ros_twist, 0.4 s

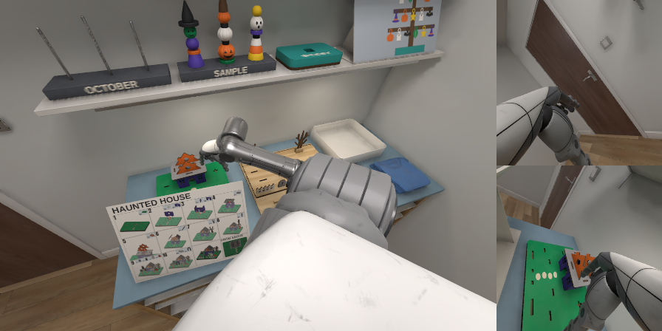R 500 -449 987, 1 -7 -100, 99 17 0, 65, tips 10 -5 134, 16 107 135, 7 47 80, -11 44 71. L 520 354 1042, 46 0 -89, -89 0 -46, 104, tips 9 10 133, 25 -112 135, 6 -113 135, -11 -113 131. Base. Head -58 47. Camera 95 -68 1570, 36 -58 -73, -85 -53 0

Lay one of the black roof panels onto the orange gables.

right_twist: {linear: {x: -0.079, y: -0.061, z: -0.015}, angular: {x: 0.01, y: 0.01, z: 0.16}}
right_gripper: {position: 0.065}
right_thumb: {thumb_x: 0.000, thumb_y: 0.000, thumb_z: 0.000}
right_index: {index_x: 0.000, index_y: 0.000, index_z: 0.000}
right_middle: {middle_x: 0.000, middle_y: 0.000, middle_z: 0.000}
right_ring: {ring_x: 0.000, ring_y: 0.000, ring_z: 0.000}
left_twist: {linear: {x: 0.000, y: 0.000, z: 0.000}, angular: {x: 0.00, y: 0.00, z: 0.00}}
left_gripper: {position: 0.104}
left_thumb: {thumb_x: 0.000, thumb_y: 0.000, thumb_z: 0.000}
left_index: {index_x: 0.000, index_y: 0.000, index_z: 0.000}
left_middle: {middle_x: 0.000, middle_y: 0.000, middle_z: 0.000}
left_ring: {ring_x: 0.000, ring_y: 0.000, ring_z: 0.000}
cmd_vel: {linear: {x: 0.000, y: 0.000}, angular: {z: 0.000}}
head: {pan: 0.00, tilt: 0.00}
